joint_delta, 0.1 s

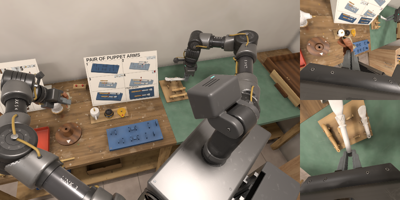R joints 103 69 -117 96 -74 3 -109, 449 -541 119, 0 -1 -100, 71 -70 1, 14. L joints 109 18 -113 58 -59 54 93, 650 123 311, -11 -57 -81, -76 -48 44, 2. Torso joints 740. Base. Camera 49 292 1047, 38 -47 -80, -73 -68 5

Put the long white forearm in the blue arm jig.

R494519537661473465834486 L500501501501500499500498 B500500500
